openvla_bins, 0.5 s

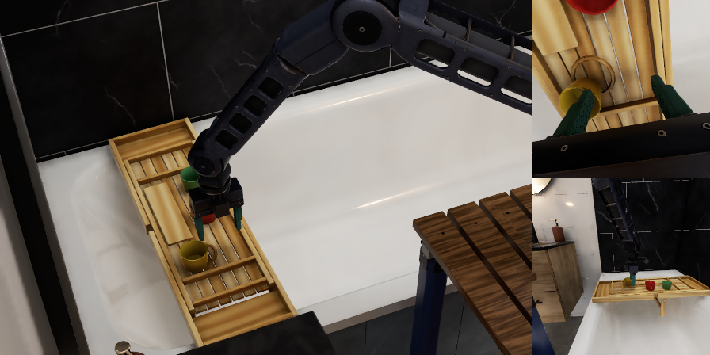R -105 115 1991, 4 74 67, 94 -26 24, 76. Camera 2047, -4 -74 -67

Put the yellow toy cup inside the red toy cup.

111 136 119 128 128 128 176
